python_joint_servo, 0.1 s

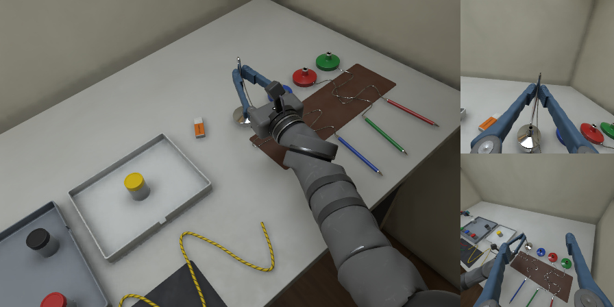R joints 141 -16 107 142 79 104 -161, 431 -447 387, 87 0 -50, 0 -100 0, 124. L joints 54 -16 -83 45 -69 -27 -42, 667 -337 138, 71 -71 5, -71 -71 1, 6. Camera 461 222 618, 27 -56 -78, -95 -30 -11
right.servo_j([2.453, -0.276, 1.865, 2.486, 1.375, 1.807, -2.813])
right.gripper.move(0.124)
left.servo_j([0.943, -0.272, -1.445, 0.791, -1.208, -0.469, -0.730])
left.gripper.move(0.006)

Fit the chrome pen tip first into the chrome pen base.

left.servo_j([0.940, -0.283, -1.460, 0.757, -1.263, -0.481, -0.649])
left.gripper.move(0.007)
